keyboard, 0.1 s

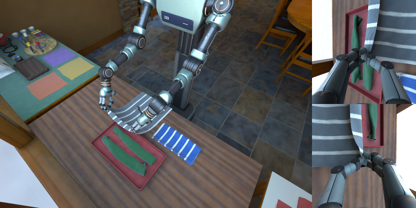R -321 812 599, -5 79 -61, -52 -54 -66, 0, tips 0 -4 142, 12 4 144, -12 7 144. L -126 809 444, -59 79 -20, 52 55 66, 0, tips 0 2 145, 12 -1 147, -12 -1 146. Base. Camera 1724, 0 78 62, 100 0 0

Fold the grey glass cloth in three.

L> d1
